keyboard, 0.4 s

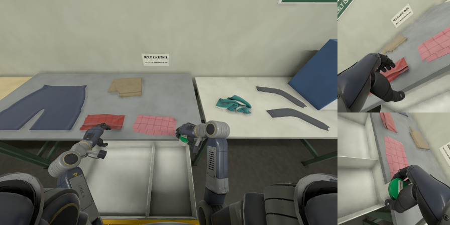R 85 570 285, 1 100 1, -77 0 64, 47, tips 15 16 124, 21 77 125, 4 79 125, -12 71 122, -28 74 109. L -339 558 298, 1 92 38, 1 38 -92, 69, tips 15 -5 124, 21 -89 125, 4 -89 125, -13 -90 121, -27 -92 108. Base. Head 0 50. Camera 1493, 0 77 64, 100 0 0

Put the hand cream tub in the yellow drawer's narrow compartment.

R> a24 f10 s64 q11 x15
